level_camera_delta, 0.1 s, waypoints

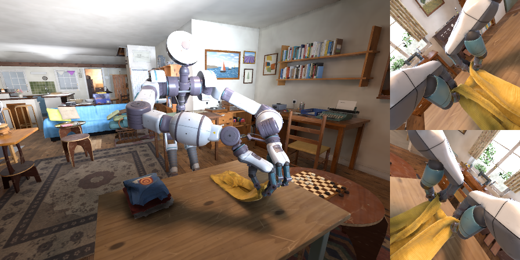R 264 430 618, 7 99 -12, 84 -12 -53, 0, tips 23 52 151, 30 74 154, 6 72 153. L 356 430 678, 7 99 -11, -9 12 99, 2, tips 23 -51 151, 29 -74 154, 6 -71 154. Base. Camera 1308, 0 27 96, 100 2 0

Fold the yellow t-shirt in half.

R494480514500500500499t503527488i499478491m500492496 L493480513499500500498t503470486i500523491m500510496 B500500500
